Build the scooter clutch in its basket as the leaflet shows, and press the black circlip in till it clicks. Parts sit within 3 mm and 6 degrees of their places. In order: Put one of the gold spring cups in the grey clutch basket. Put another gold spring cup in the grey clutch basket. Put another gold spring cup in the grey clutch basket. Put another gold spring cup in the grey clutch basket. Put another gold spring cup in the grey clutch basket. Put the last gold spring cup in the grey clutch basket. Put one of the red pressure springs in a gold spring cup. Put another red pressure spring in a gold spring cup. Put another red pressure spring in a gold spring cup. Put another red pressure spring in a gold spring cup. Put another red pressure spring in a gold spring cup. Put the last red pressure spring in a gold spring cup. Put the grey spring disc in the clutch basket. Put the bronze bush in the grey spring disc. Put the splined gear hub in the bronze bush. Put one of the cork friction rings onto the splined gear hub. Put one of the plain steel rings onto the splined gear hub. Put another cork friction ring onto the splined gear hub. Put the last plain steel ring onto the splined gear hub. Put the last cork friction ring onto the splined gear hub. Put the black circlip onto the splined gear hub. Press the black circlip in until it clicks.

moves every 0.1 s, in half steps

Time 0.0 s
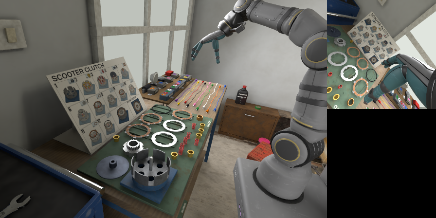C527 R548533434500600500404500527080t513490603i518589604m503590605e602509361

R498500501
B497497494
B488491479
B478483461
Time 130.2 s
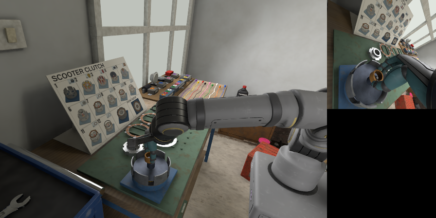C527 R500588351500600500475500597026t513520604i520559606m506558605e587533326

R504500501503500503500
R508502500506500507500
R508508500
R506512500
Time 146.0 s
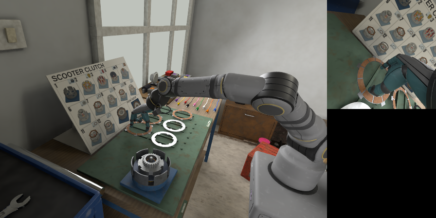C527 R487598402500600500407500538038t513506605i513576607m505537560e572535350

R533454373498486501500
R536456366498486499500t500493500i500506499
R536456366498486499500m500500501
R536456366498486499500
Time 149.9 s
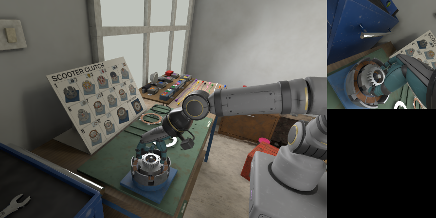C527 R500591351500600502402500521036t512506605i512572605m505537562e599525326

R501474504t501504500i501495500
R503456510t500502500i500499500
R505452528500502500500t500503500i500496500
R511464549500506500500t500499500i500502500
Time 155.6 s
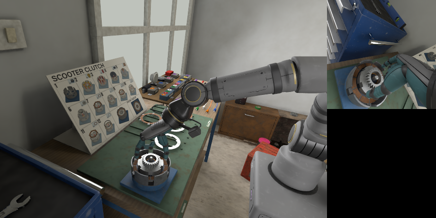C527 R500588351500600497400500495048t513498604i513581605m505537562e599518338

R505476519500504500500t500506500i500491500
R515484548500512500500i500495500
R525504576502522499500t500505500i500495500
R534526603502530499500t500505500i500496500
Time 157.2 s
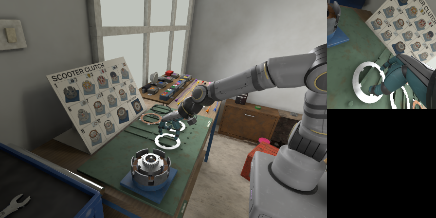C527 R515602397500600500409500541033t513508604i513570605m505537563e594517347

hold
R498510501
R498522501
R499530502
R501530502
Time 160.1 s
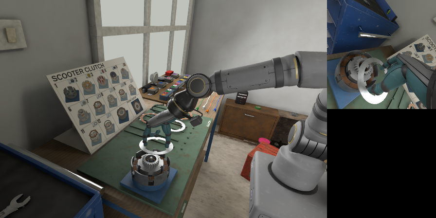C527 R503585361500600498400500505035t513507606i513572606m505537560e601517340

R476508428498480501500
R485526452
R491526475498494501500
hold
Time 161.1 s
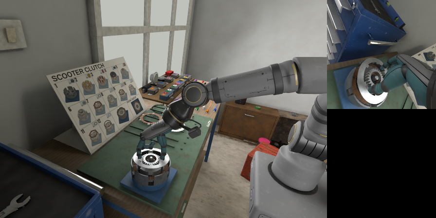C527 R500588351500600498400500496035t513507606i513572606m505537561e599518338

R500504500516500500500
R499508498523502502500
R499508498525502501500
R500508500519502501500
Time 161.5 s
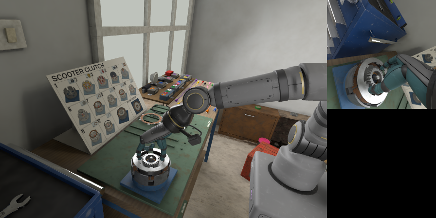C527 R500589350499600509400500497035t513507606i513572606m505537561e599520333

R499508502
R501508502
R501506504t500494499i500504499
R501506502t500498499i500500499m500500498
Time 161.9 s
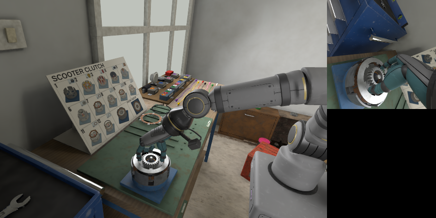C527 R500590351499599512400500497035t513506606i513572606m505537561e599522331

Rt500499500i500499500m500500497
Rt500502499i500497500
Rt500504499i500496500m500500497
Rm500500497
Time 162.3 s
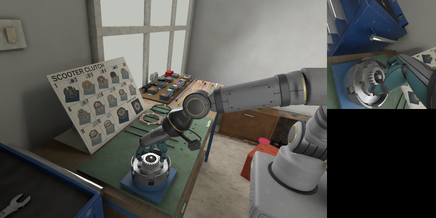C527 R500591350499599512400500497033t513507605i513569606m505537558e599522331

Rt500497499i500502499m500500504
Rt500499500i500500499
hold
Ri500501500
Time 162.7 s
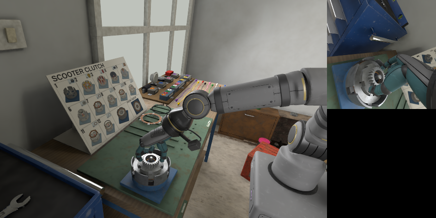C527 R500591350499599512400500497033t513507605i513569605m505537562e599522331

hold
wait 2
R501476504
R500456508
R499446525498502501500
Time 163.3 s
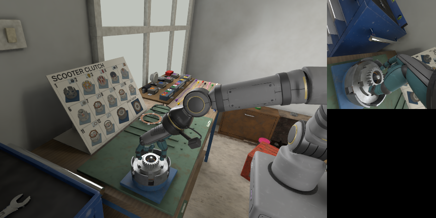C527 R500588351499599512400500497033t513508605i513571605m505537562e600521331

R499452548498506501500
R499472579496512501500
R498492606496516501500
R498510627496518499500
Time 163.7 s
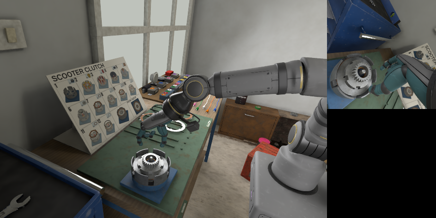C527 R499583360499599511400499502033t513508605i513571605m505537562e599520335

R497522640494520500500
R496530644494522502500
R497534648494522502500
R497536648494522502500
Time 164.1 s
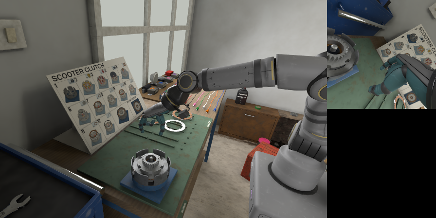C527 R499587382500600508401499513033t513508605i513571605m505537562e592520342

R497536648494522502500
R497536648494522502500
R497536648494522502500
R497536648494522502500
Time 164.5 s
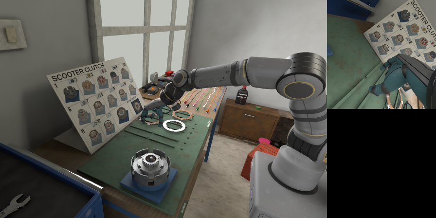C527 R498592402501600505403500523033t513508605i513571605m505537562e582524351

R497536648494522502500e435554566
R499536648494522502500e433566564
R497534642496520501500e437574565
R498530623496518501500e452566565
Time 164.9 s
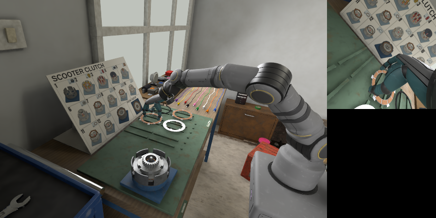C527 R497598427501600501407500536033t513508605i513571605m505537562e571534362

R500524598497514503500e465556555
R501516564
hold
hold
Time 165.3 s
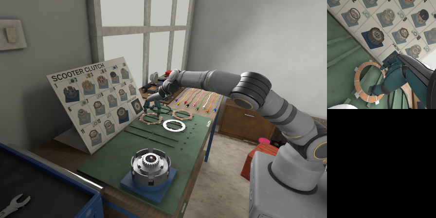C527 R497601440500600500409500542033t513508605i513571605m505537562e567541369

hold
hold
R498510501
R496522501
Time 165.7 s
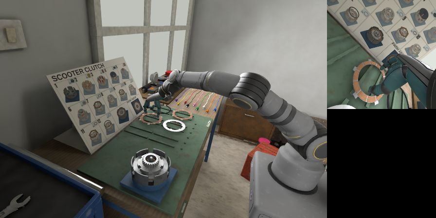C527 R497602440500600500409500542033t513508605i513571605m505537562e567541369

R494530502
R497530503e489520499
R499526502e488520495
R501520502t500497500i500503500e490518492
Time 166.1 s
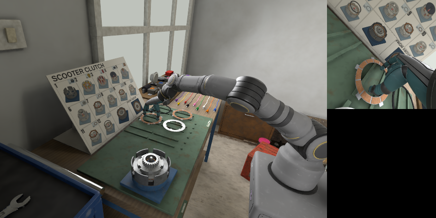C527 R496606440500600500409500542033t513508605i513571605m505537562e565544369

R500514500t500491500i500509500
R500510500t500490500i500511500
hold
Rt500491499i500509499
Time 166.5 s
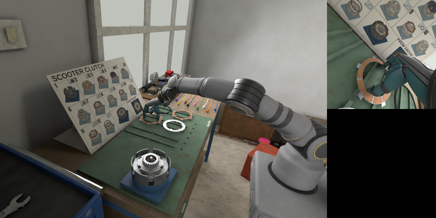C527 R496608440499600500409500542038t513505606i513575606m505537562e564545369

Rt500489499i499510499
Rt500488498i499511498
Rt500487498i499512498
Rt500489498i500510498
R501496502t500494499i500505499m500500499
R502488499m500500498
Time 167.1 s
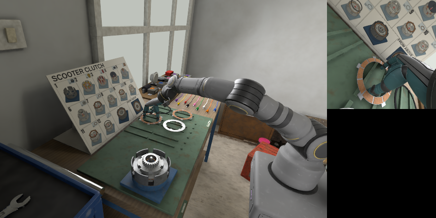C527 R496608440500600500409500542039t513504606i513575607m505537562e564545369

R502476493t500495499
R502466479i500505499m500500498
R502462454500498500500
R503462427500494500500
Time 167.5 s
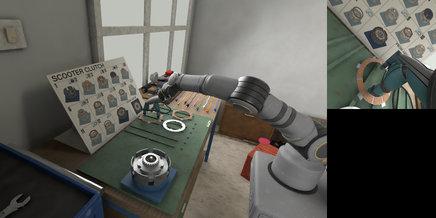C527 R496603436499600500409500541039t513504606i513574607m505537560e565543366

R503462398500492500500
R505464376499490498500
R507466365498490499500i500506499
R507468359498490499500t500494499m500500501
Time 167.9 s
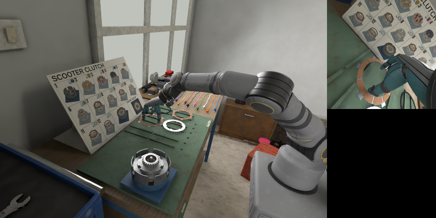C527 R497598417500600500407500536039t513504606i513574606m505537560e570536353

R507468359498490501500
R507468359498490501500
R507468359498488501500
R507470359498488499500
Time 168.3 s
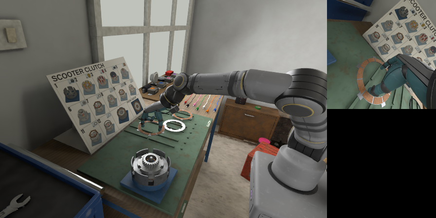C527 R498593395499600499405499531039t513504606i513574606m505537560e580530340

R505470360498488499500
R505468360498490499500
R505468360498490501500
R506468362498490501500m500500501
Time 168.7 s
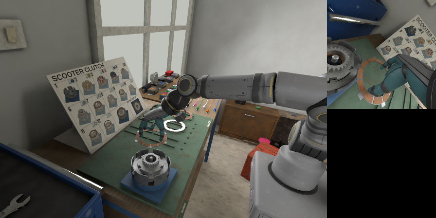C527 R499588373499600498403500526039t513504606i513574606m505537560e589528330

R507474365498490501500
R506482378498490501500
R505498403e533516460
R503514435
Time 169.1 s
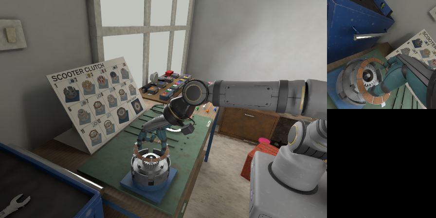C527 R500586354499600498402500521039t513504606i513574606m505537561e597529322

R503518464
hold
R501504496
hold
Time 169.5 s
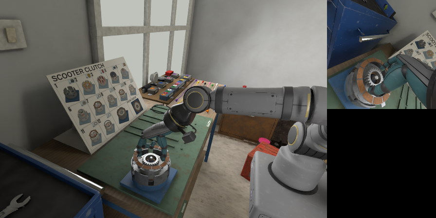C527 R500588351499600498402500521039t513504606i513574606m505537561e598531320

hold
hold
R499504502501498498500
R499508502
R499512502
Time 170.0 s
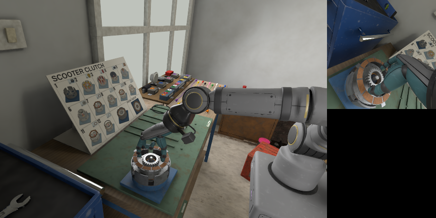C527 R500589351500600498402500520039t513504606i513574606m505537561e598531320

R499512502
R501512504
R501510504t500497499i500503499
Rt500501500i500499500m500500498
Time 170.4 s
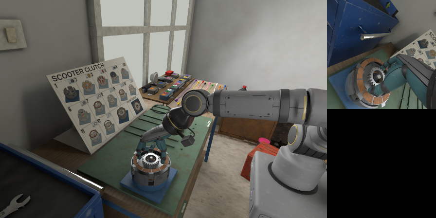C527 R500591351500600498402501520038t513504605i513574606m505537561e597531320

R501504502t500502500i500498500m500500497
Rt500503500i500496500
Rt500503500m500500497
Rm500500497
Rt500499499i500501499m500500504
